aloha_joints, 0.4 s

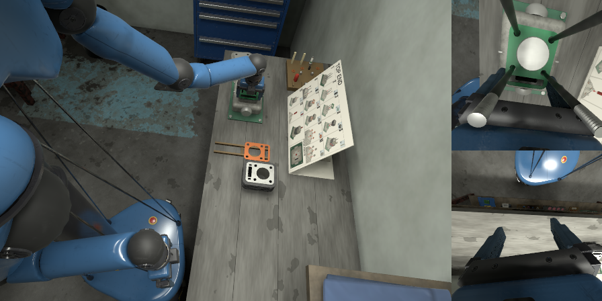R joints 3 -40 143 0 -98 -3, 218 -222 192, 10 0 -99, 0 100 0, 94. L joints 21 33 50 -10 -76 -124, 592 454 97, 5 20 -98, 97 -26 0, 86. Torso joints 835. Base. Camera 292 -368 1046, 14 50 -86, 99 -14 8
[0.371, 0.568, 0.873, -0.168, -1.321, -2.172, 0.91, 0.055, -0.692, 2.499, 0.006, -1.704, -0.053, 1.00, 0.835, 0.000, 0.000, 0.000]

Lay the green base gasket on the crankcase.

[0.371, 0.591, 0.788, -0.172, -1.260, -2.161, 0.88, 0.046, -0.686, 2.497, 0.004, -1.709, -0.044, 1.00, 0.835, 0.000, 0.000, 0.000]
